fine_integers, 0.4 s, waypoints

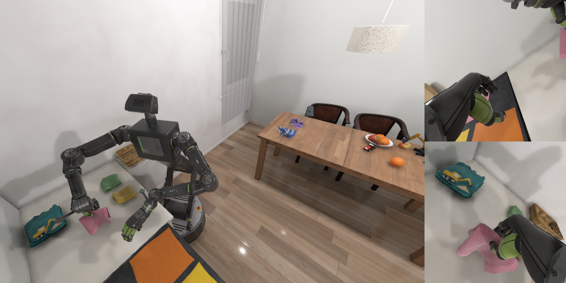R 485 -223 906, 1 0 -100, -48 -88 0, 6, tips 16 40 122, 21 62 125, 4 61 125, -13 57 122, -28 58 109. L 514 86 918, 38 -16 -91, -84 35 -42, 52, tips 15 -14 124, 21 -80 125, 4 -81 125, -13 -81 122, -27 -83 109. Base. Camera 789 621 1774, -78 -23 -58, -26 97 -4
48509,-22341,90636,-30431,7695,-77,646,1580,4002,12218,2074,6162,12544,400,6134,12452,-1261,5681,12220,-2790,5838,10932,51438,8592,91823,-15904,23786,-5242,5173,1493,-1361,12436,2112,-8011,12526,419,-8057,12517,-1266,-8089,12175,-2731,-8257,10893,0,0,0

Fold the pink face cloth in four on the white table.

48524,-22359,93231,-30439,7699,-35,0,1680,5342,11698,2059,5043,12210,422,5681,12261,-1258,5624,12205,-2778,5922,10934,51415,8591,91785,-15872,23732,-5381,5215,1507,-1318,12436,2104,-7933,12528,423,-8017,12516,-1262,-8057,12178,-2719,-8189,10886,3,5,2
